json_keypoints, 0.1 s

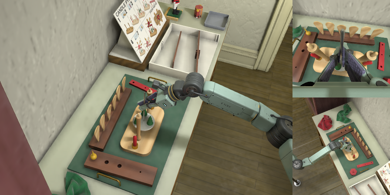R 789 -484 945, 73 -9 -68, -11 -99 1, 3. Base. Camera 732 327 1910, 4 -66 -75, -100 -9 3
{"arm": {"points": [701.4, -474.0, 1026.0, 790.1, -472.7, 944.3, 787.7, -496.0, 944.7]}, "base": [0.0, 0.0, 0.000]}

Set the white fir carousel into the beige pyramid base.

{"arm": {"points": [701.4, -473.9, 1023.0, 789.9, -474.2, 941.4, 787.8, -494.5, 941.7]}, "base": [0.1, -0.1, 0.000]}
